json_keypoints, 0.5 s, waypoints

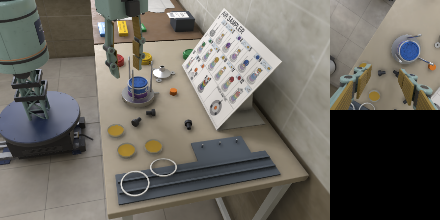R 500 -672 201, 2 -4 -100, 90 44 0, 68. Base. Camera 430 -1360 632, 22 72 -66, 97 -23 7
{"arm": {"points": [496.8, -667.4, 320.7, 459.9, -691.7, 200.8, 539.2, -652.7, 201.0]}, "base": [0.0, 0.0, 0.000]}

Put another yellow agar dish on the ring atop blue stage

{"arm": {"points": [464.9, -725.6, 301.1, 449.6, -767.5, 181.2, 484.8, -686.6, 180.9]}, "base": [-0.1, -0.1, 0.000]}
